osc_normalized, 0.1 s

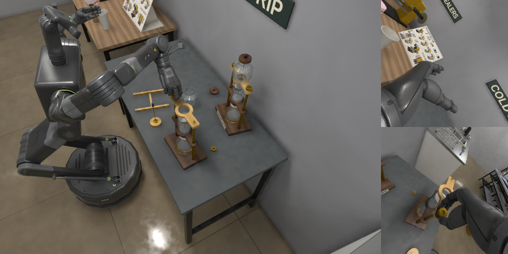R 524 -231 328, 1 0 -100, 26 -97 0, 20, tips 12 28 125, 25 62 125, 6 64 125, -10 43 56, -22 41 51. L 199 492 368, 95 -30 12, -31 -95 7, 96, tips 15 12 123, 21 -106 124, 4 -106 125, -13 -107 122, -28 -104 102. Base. Camera 402 -1025 1138, 14 59 -79, 97 -23 0

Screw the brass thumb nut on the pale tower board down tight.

[-0.005, -0.003, 0.000, 0.000, 0.000, 0.000, 0.53, -0.005, -0.006, 0.001, 0.000, 0.007, 0.000, -0.002, 0.008, 0.002, 0.000, 0.000, 0.000, 0.000, 0.000, 0.000, 0.000, -0.002, 0.001, 0.000, 0.000, 0.000, -1.00, 0.000, 0.000, 0.000, 0.000, 0.000, 0.000, 0.000, 0.000, 0.000, 0.000, 0.000, 0.000, 0.000, 0.000, 0.000, 0.000, 0.000, 0.000]
